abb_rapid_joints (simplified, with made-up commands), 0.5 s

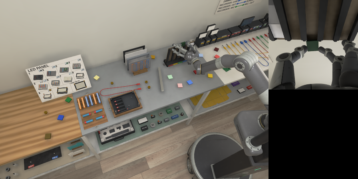R joints -37 56 -5 93 38 -74 -72, 805 408 223, 94 32 6, -33 94 4, 35, tips 0 -31 176, 30 100 173, 0 27 177, -30 107 171. Torso joints 793. Base. Camera -352 884 1334, 54 -2 -84, -4 -100 0
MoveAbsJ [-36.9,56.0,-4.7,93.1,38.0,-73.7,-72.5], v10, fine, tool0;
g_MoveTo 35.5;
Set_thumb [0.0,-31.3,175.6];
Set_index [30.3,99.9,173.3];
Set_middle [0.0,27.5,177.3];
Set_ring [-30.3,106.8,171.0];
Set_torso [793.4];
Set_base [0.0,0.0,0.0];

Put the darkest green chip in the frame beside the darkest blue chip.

MoveAbsJ [-35.7,56.2,-3.7,92.6,36.7,-72.2,-69.2], v20, fine, tool0;
g_MoveTo 21.0;
Set_thumb [0.0,-26.0,174.3];
Set_middle [0.0,21.1,175.3];
Set_ring [-30.3,111.3,167.8];
